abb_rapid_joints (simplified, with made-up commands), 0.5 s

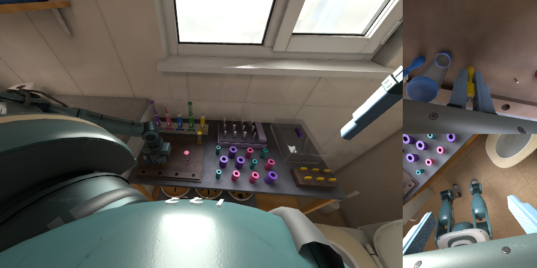R joints 133 39 -95 113 -51 98 -105, 328 -129 468, 0 0 -100, 0 -100 0, 110. L joints 42 83 -82 115 65 -57 66, 296 394 33, 1 0 -100, 46 -89 0, 10. Torso joints 445. Base. Head 32 47. Camera 97 42 605, 58 36 -73, 53 -85 0
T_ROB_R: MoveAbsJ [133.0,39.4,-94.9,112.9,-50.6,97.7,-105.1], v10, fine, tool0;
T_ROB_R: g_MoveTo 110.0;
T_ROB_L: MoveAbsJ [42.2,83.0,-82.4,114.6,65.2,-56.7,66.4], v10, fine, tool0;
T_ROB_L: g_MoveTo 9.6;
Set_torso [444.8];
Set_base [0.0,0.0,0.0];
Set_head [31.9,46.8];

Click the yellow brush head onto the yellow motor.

T_ROB_R: MoveAbsJ [132.9,39.3,-94.9,112.8,-50.6,97.7,-105.2], v10, fine, tool0;
T_ROB_L: MoveAbsJ [46.7,81.8,-77.9,114.0,70.6,-64.5,63.8], v100, fine, tool0;
T_ROB_L: g_MoveTo 0.4;
Set_base [0.2,0.1,0.0];
